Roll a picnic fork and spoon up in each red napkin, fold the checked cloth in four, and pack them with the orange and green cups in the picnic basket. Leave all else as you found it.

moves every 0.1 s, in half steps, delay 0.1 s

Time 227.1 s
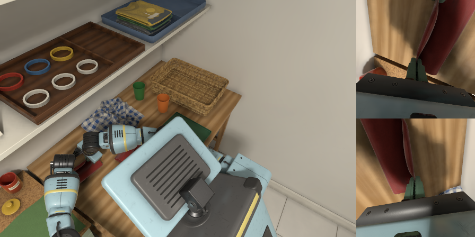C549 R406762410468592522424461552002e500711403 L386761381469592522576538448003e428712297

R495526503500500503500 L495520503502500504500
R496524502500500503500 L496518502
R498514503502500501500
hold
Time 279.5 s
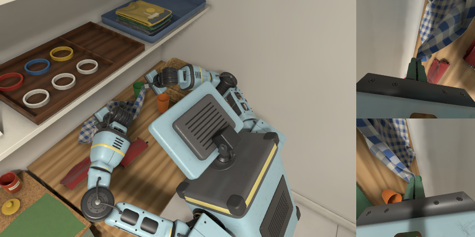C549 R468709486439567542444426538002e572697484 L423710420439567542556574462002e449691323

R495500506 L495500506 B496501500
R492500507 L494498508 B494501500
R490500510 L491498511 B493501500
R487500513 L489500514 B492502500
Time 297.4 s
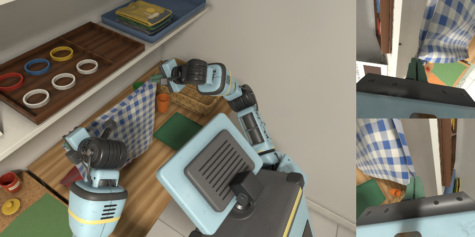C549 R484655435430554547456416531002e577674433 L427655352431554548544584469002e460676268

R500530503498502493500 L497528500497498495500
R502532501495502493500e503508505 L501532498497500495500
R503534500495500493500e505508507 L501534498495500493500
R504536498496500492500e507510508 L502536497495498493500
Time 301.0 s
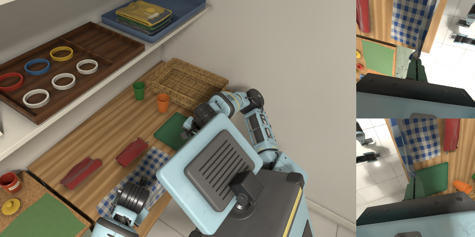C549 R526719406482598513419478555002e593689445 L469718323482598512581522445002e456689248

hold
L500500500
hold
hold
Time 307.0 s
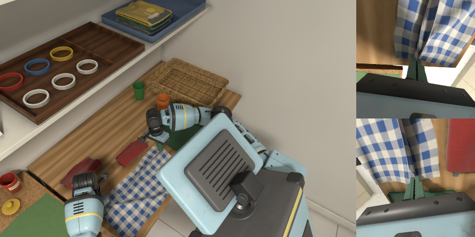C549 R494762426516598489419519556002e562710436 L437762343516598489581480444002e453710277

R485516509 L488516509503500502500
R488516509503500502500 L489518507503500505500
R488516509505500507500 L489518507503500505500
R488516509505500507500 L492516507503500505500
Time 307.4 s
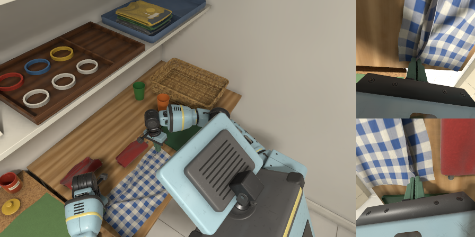C549 R491766428514599491419517556002e560712435 L435766345514599491581483444002e453712278

R492514507503500505500 L493512505503500505500
R495510503 L495508503502500504500
hold
L500502500
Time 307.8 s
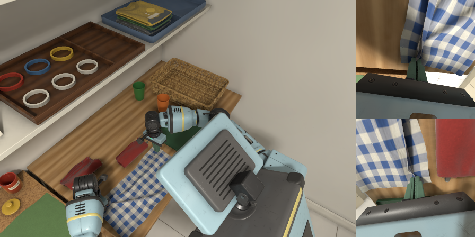C549 R489768429510599493418513556002e560713435 L434768346511599493582487444002e453713278

hold
hold
R493502505502500501516 L492502504502500501516
R488502509503500502500 L487502507502500504500
R491502505503500502500 L492502507502500504500
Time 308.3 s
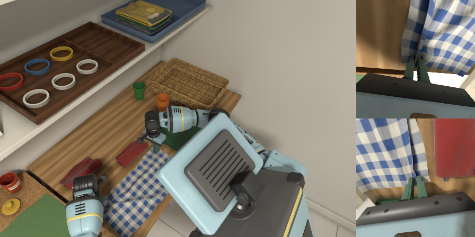C549 R488768430510599493418512556017e560713434 L433768347510599493582488444017e453713278

R496500502
hold
hold
hold
R496500502 L492500504
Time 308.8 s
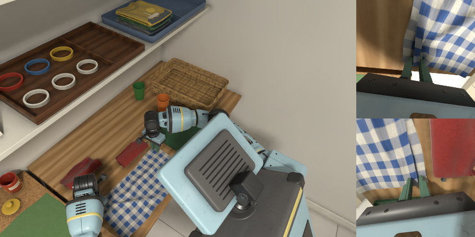C549 R487769430509599495418510556018e560713434 L432769347508599494582490444018e454713279

R491498505500500503503 L487498507502500501503
R487498507 L484498510
R487496507500500503500 L482496514502500501500
R487492507 L480492515503500502500
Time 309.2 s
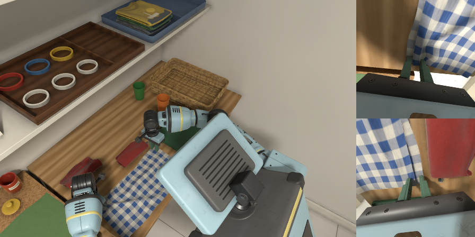C549 R485768431508600495418509556021e558713433 L430768348508600495582490444021e454713281

R488488509502500504500 L480488515
R491482505 L484484510502500504500
R493476505503500502503 L491480508502500504503
R496472502503500502500 L495474503503500502500
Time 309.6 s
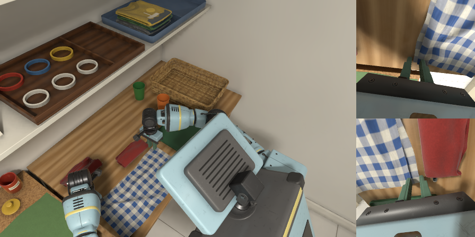C549 R483766433505600495418507556021e557712432 L426766351506600496582493444021e455712284

R497470500502500504500 L497470500503500502500
R499470502502500504500 L501470498502500504500
R500472503503500502503 L501472498502500504503
R503474500503500502500e509480505 L504472498e499478492
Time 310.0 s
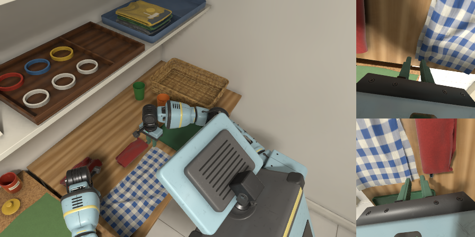C549 R482759433503600497417504556024e558709433 L425760352504600498582496443024e455710283

R505478497 L505476497502500501500
R508478496500500503500 L507478495502500504500
R508482493500500503503 L508480493502500504503
R508484493 L509482495
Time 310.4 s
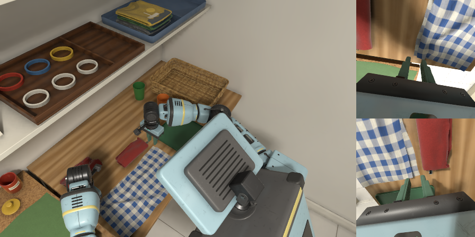C549 R483754433501600499417501556027e560706434 L426754351501600500582499443027e454706281

R507486495502500501500 L508484496
R504492498
hold
hold
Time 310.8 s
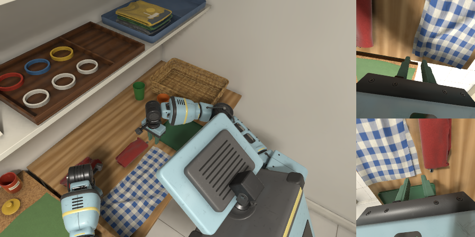C549 R485751432500600500417500556030e562704435 L428751350500600500582500443030e454705279

R500500500
hold
R502498491500504500500 L503498500500496500500
R506496477500514500500 L507498501500488500500
R510494462500520500500 L511498499500482500500
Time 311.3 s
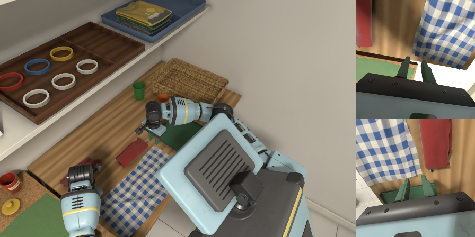C549 R485751431500600500418500557030e562704435 L428751350501600500583500444030e454705279

R510494455500522500500 L514498498500480500500
R508492451500526500503 L516496500500478500503
R511492447500528500500e498490499 L517496501500476500500
R512494443500528500500e497490498 L517498501500474500500
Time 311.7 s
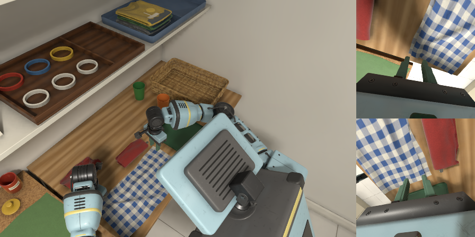C549 R487749420499600500431500573033e562704436 L431750350500600500592500460033e454704278

R511494440500530500500e494488495 L517498501500474500500
R511494435500532500500 L520498500500472500500
R510494432498534499500 L520500500500470500500
R511494430498536499503 L520500500500470500500
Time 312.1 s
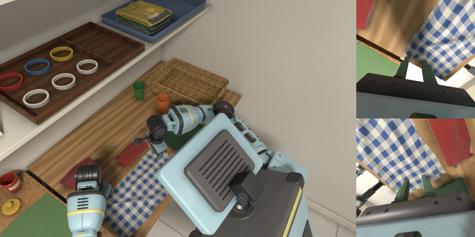C549 R489748408499600500448499585033e562701435 L435750350500600500597500477033e453704277

R511496427501536498500 L520500500500470500500e500492497
R511498425501538498500 L523500500500468500503
R509498423498538499500 L523500500500466500500
R509498423498536499500 L523498500500468500500
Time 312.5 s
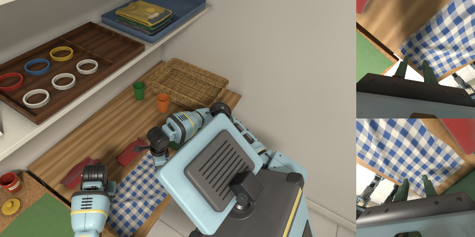C549 R492747390500600501476499597036e557700431 L440750350500600500600500504036e453703276

R510500422500534500500e474486475 L523500500500468500500
R510502419500534500503 L523500500500466500500
R511504417500534500500 L524502501500466500500
R512504420500534500500 L524504501500468500503
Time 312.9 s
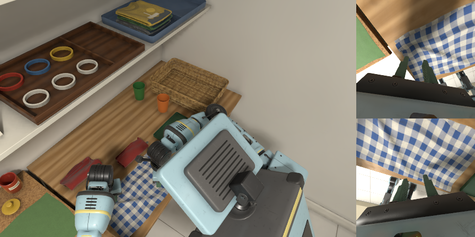C549 R494748372500600501503499600039e551698426 L445750350499600500596501529036e453703275

R509504421500534500500 L523506500500468500500
R506506421498534499500 L521506499500468500500
R504506424498532499500e468490457 L520508500500470500500e500496503
R499506430499530502503 L520508500501470498500e500496500
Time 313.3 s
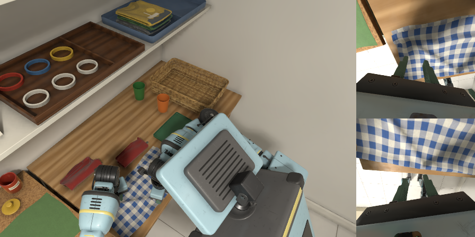C549 R496749354501600500528500596039e543696417 L450751351499600500585501552039e453704275

R495508432499526502500 L522508502501472498500
R492510435500522500500 L520510500500474500503
R490512441500518500500 L518510499498474499500
R488514445500516500500 L517508501498476499500
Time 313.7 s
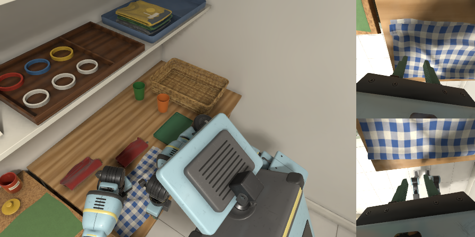C549 R495751341500600500544500590042e536695406 L454753351499600500574500567042e453704275

R488516447500514500500 L516508500500478500500
R487518455500512500500 L516508500500480500500
R486516459500510500500 L513508500500480500500
R491512470499508502500 L509506502500486500500
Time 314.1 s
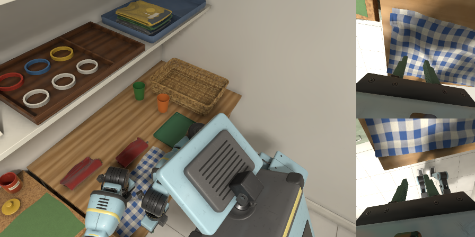C549 R492755329500600501555499584042e531697396 L458755351500600500560500580042e453704275

R495506486
L503500500
hold
L500500500
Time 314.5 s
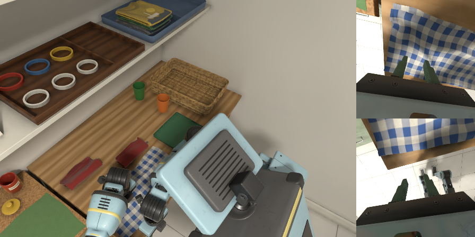C549 R491756326500600500557500582042e530698393 L459755351500600500556501583042e453705275

hold
Re496524499
Re493550502
Re493562502
Re496556499
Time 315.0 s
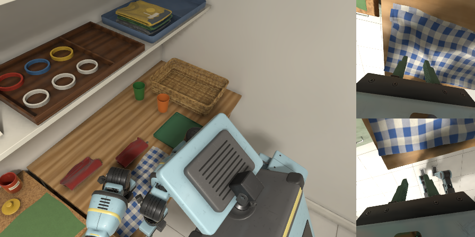C549 R491756326500600500557500582042e529703393 L459755351500600500556500583042e453705275

hold
R500500500
hold
hold
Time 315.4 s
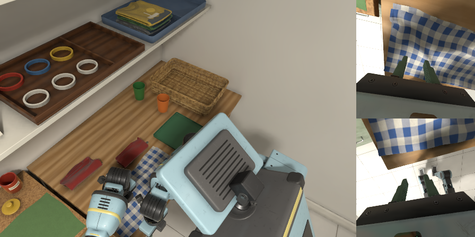C549 R491756326500600500557500582042e528710393 L459756351500600500556500583042e453704275

hold
B503503500
B511510500
B520518501
B527524501
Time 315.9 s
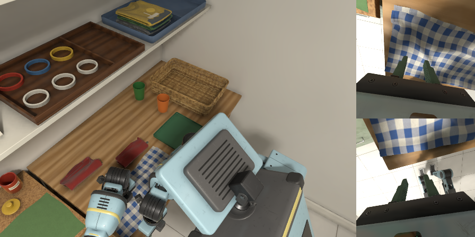C549 R489755326499600500557500582042e526709393 L457755351499600500556501583042e451704275

B531528501
B531528501
B528525501
B521519501
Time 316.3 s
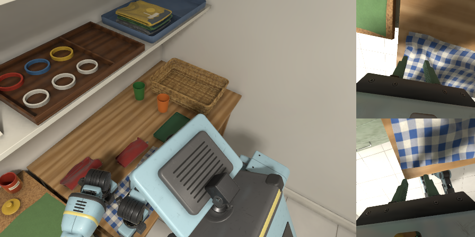C549 R471756323500600500556500583042e508709390 L439756348500600500556500583042e434704272

B511511501
R504498501500500500500
hold
R503498500
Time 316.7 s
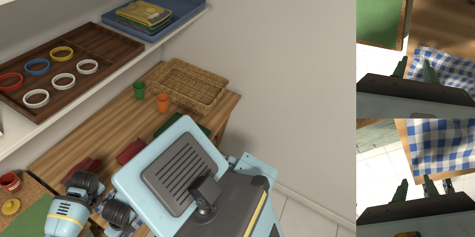C549 R463756322500600500556500583042e500709389 L430756346500600500556500583042e425704270

hold
hold
hold
hold
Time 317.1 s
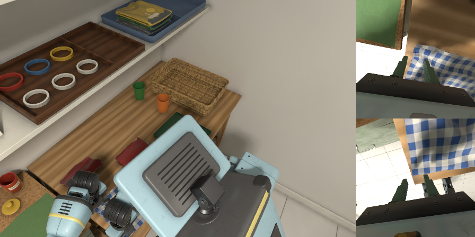C549 R463756322500600500556500583042e500709389 L431756346500600500556500583042e426704271

R498506503 L499506502
R494514508 L499514502500500500497
R493520509 L499520504
R491522511500500500497 L499522504
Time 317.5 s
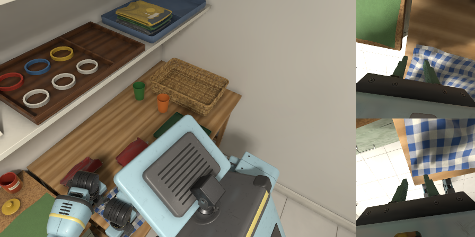C549 R463757322500600500556500583042e501710389 L431757347500600500556500583039e426705271

R490522510 L499522504
R490522510500500500497 L499522504500502500500
R493520509 L499520504
R493516509 L498516503
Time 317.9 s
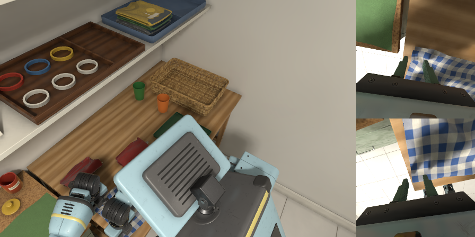C549 R461762325500600500556500583038e501713390 L431762348500600500556501583039e426708272

R496508505 L499510502
hold
hold
R500500500
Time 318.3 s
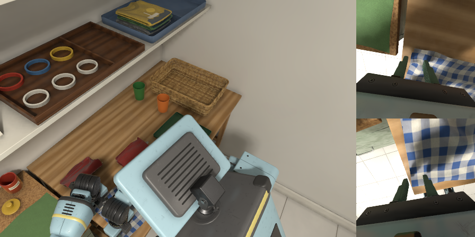C549 R460764326500600500556500583038e501714391 L431764348500600500557500582039e426709272

R500502500
R500508500500502500500 L500506500
R500514500 L500514500501500498500
R500516500 L500518500
R500518500 L500516500
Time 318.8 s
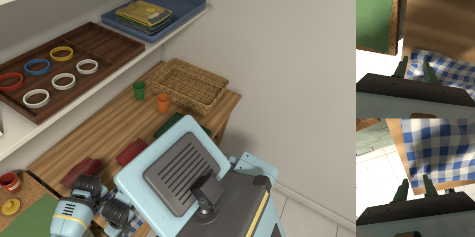C549 R460765326500600500557500582038e501715391 L431765348500600500557500582039e426710272

R499518502 L502516501
R499516502 L502516501
L500510500
R500502500
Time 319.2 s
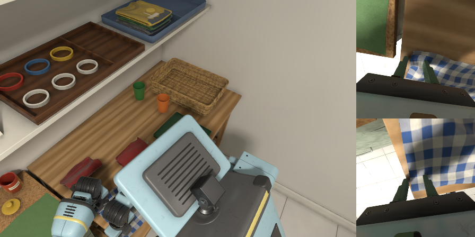C549 R460769326500600500557500582038e501717391 L431769348500600500557500582039e426712272

hold
hold
R500502500 L500502500
R500504500 L500504500
R500506500 L500506500
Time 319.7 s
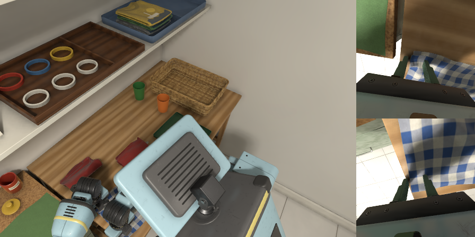C549 R460770326500600500557500582038e501718391 L431770348500600500557500582039e426712272

R500506500 L500508500
R500506500
R500508500
R500508500499500502495 L500508500498500499494
R503506502 L502508501
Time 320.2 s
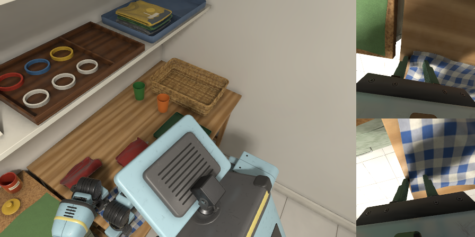C549 R460770326500600500557500582038e501718391 L431770348500600501557499582039e426712272

R503506505498500499492 L505508504500500500489
R502506504 L503508502
R502506504500500500495 L503508502497500500495
R502506507 L503508505
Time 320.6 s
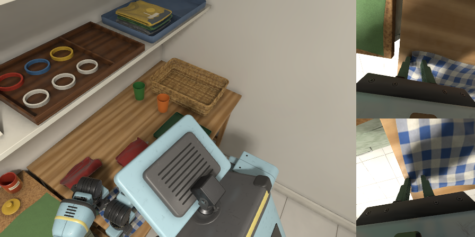C549 R460770327500600500557500582028e502718392 L431770349500600501557499582028e426713272

R502506507500500500495 L503508505498500499494
R503506505 L503508505
R503506505498500499495 L505508504500500500496
R505506507 L506508505
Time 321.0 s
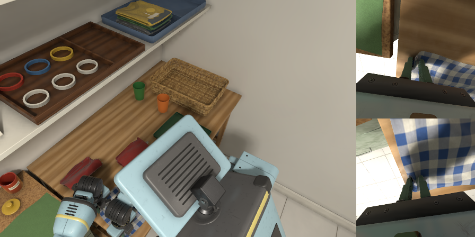C549 R461770328500600500557500582018e502718393 L432770350500600501556499583017e426713273

R503506505500500500496 L505508504498500499496
R502506507 L503508505
R502506507500500500497 L503508505498500499497
R502508507 L505508507
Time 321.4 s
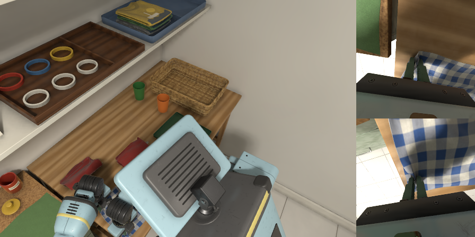C549 R462770329500600500557500582008e503718394 L433770351500600501556499583009e426713274

R503506505
hold
R500508503
hold
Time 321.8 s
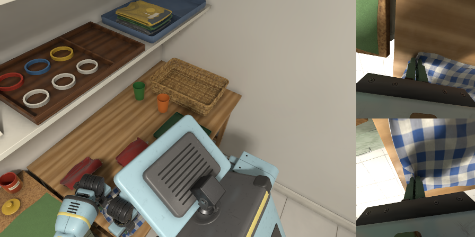C549 R462770329499600500557501582002e503718395 L433770352500600501556499583004e426713275

hold
R500506503
hold
hold
hold
hold
L502506501
R500508500
L502508501
hold
R500506503
hold
hold
hold
hold
R500508500
hold
hold
R499506502
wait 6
R500508500
hold
hold
R499506502
L502510501
hold
L502508501
hold
hold
hold
hold
R500508500
hold
hold
R499506502
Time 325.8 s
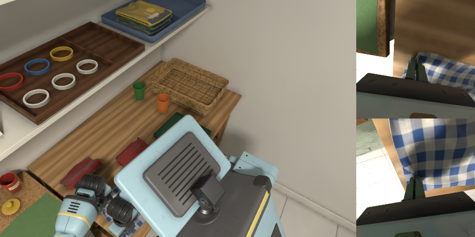C549 R462770329500600500557500582002e503719395 L433770352500600500556499583004e426713275

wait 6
R500508500
hold
hold
hold
R500496503 L502498501500502500500
R502482504 L503488502
R503472505 L503476505
R508466506 L505468507499500502495
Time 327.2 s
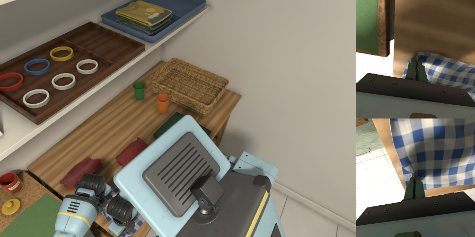C549 R462769330500600500557500582002e503718396 L433769352500600500557499582003e426712276

R510462510501500498500 L508464509
R510460513 L510462513
R513460515 L510460516
R516460518 L512460517
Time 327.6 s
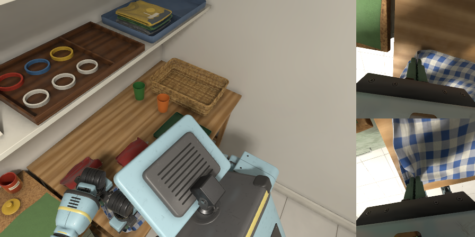C549 R464761332500600500557500582002e504714398 L435761354500600500557500582002e427709278

R518460519 L515460520
R517460521 L515460520e508476522
R518462522 L516462522e510474523
R518464522e516472522 L516462522e509476525
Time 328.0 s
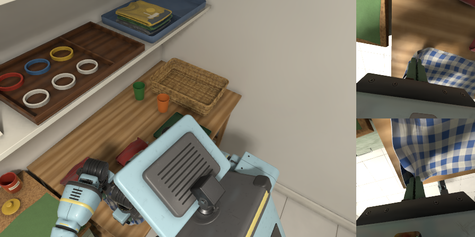C549 R468752336500600500557500582002e506710402 L438752358500600500557500582002e429704283

R518466522e517460524 L516464522e513482523
R516468522e520456523 L514466521e510480526
R515472520e518470522 L515472520
R515472520e515478517 L515472520
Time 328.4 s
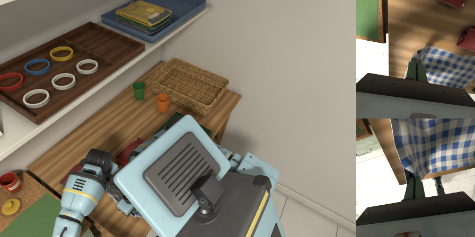C549 R472744341500600500557500582002e510702407 L441744363500600500557500582002e431699288

R514476518 L514478518
R512480517 L510482516
L505490509
hold
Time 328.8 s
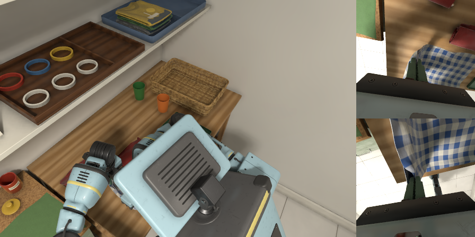C549 R475738345500600500557500582002e513698411 L444739367500600500557500582002e434696292

R500500500
R500500500
hold
B500499500
B500496500
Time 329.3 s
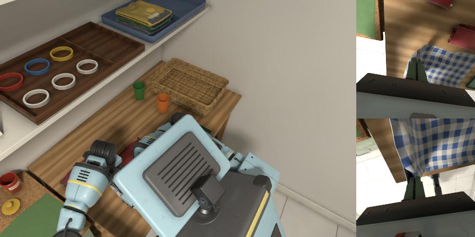C549 R475738345500600500557500582002e513698411 L445738367500600500557500582002e434696293

B500491500
B500486500
B500481500
B500476500
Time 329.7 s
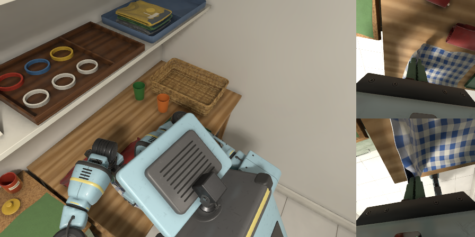C549 R477738348501600500557500582002e515698414 L446738370500600500557500582002e436696295

B500472500
B500469499
B500467499
B500465500
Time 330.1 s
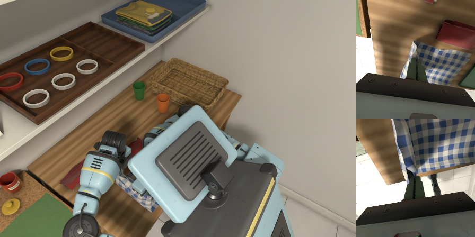C549 R484738358501600500557500582002e522698423 L453738380500600500557500582002e442696305

B500465500
B500464500
B500466499
B500468500
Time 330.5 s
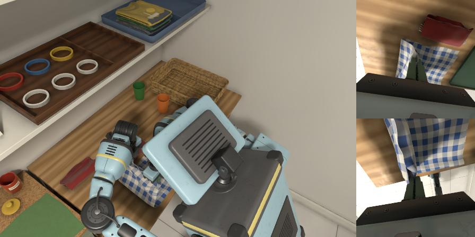C549 R493738371501600500557500582002e531698436 L462738393500600500557500582002e451696318

B500470500
B500473500
B500477499
B500481500
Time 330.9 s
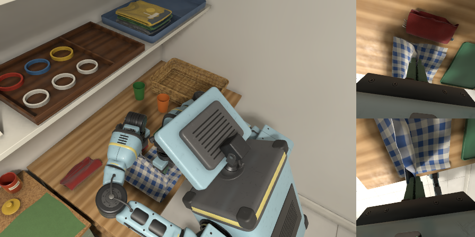C549 R501738382500600500557500582002e539698448 L470738404500600500557500582002e459696330

B500487500
B500492500
hold
hold
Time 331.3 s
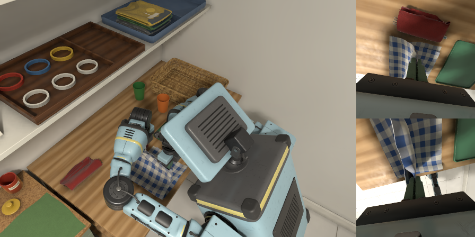C549 R504738388500600500557500582002e542698453 L474738410500600500557500582002e463696335

hold
hold
hold
hold
